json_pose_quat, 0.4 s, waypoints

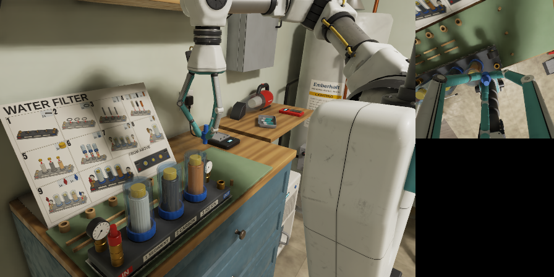R 391 -54 204, 0 0 -100, -69 -73 0, 15, tips 0 -12 198, 14 9 199, -11 7 199. Base. Camera -37 363 433, 66 -65 -38, -70 -71 2
{"arm": {"position": [0.391, -0.054, 0.204], "rotation": [0.002, -0.929, 0.370, -0.001], "gripper": 0.015, "thumb": [0.000, -0.012, 0.198], "index": [0.014, 0.009, 0.199], "middle": [-0.011, 0.007, 0.199]}, "base": [0.000, 0.000, 0.000]}

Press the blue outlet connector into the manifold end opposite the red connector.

{"arm": {"position": [0.368, -0.094, 0.122], "rotation": [-0.002, -0.917, 0.399, 0.001], "gripper": 0.014, "thumb": [0.000, 0.007, 0.192], "index": [-0.014, -0.008, 0.186], "middle": [0.015, -0.007, 0.187]}}
